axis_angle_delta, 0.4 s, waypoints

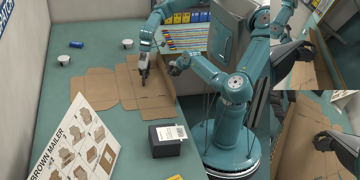R 488 -106 787, -15 -19 -97, 60 76 -24, 0, tips 33 78 94, 29 110 122, 6 40 64. L 395 26 827, 24 -3 -97, -9 99 -6, 0, tips 33 -78 94, 30 -110 121, 5 -41 64. Base. Camera 915 1273 1753, -21 -78 -59, -96 27 -1

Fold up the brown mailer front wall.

right position: -0.2 -0.3 -0.7; rotation: -0.80 0.60 0.00 2.1; thumb: 0.1 0.0 0.1; index: 0.0 -0.4 0.1; middle: 0.0 0.0 0.0
left position: 4.3 -0.5 -1.4; rotation: 0.01 0.74 0.67 14.1; thumb: 0.0 0.0 0.0; index: -0.5 0.0 0.1; middle: 0.0 0.0 0.0
base: 0.0 0.0 0.0
